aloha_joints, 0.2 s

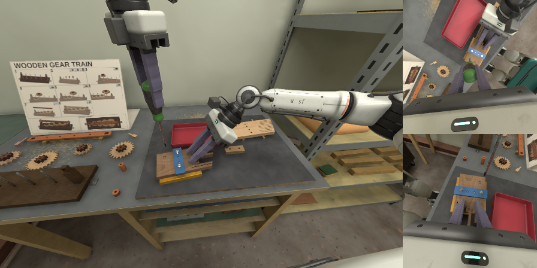R joints 93 48 -96 103 -61 54 -46, 458 -57 62, 0 65 -76, 100 1 0, 30. L joints 123 6 -96 60 120 -104 1, 485 26 268, 1 0 -100, -82 -58 0, 31. Torso joints 307. Base. Camera 151 -20 425, 74 -17 -65, -23 -97 0
[2.153, 0.110, -1.670, 1.049, 2.094, -1.822, 0.022, 0.24, 1.624, 0.841, -1.683, 1.803, -1.065, 0.940, -0.801, 0.24, 0.307, 0.000, 0.000, 0.000]

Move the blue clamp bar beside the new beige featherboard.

[2.182, 0.271, -1.688, 1.199, 2.108, -1.827, 0.009, 0.00, 1.665, 0.820, -1.690, 1.807, -1.077, 0.970, -0.750, 0.23, 0.307, 0.000, 0.000, 0.000]
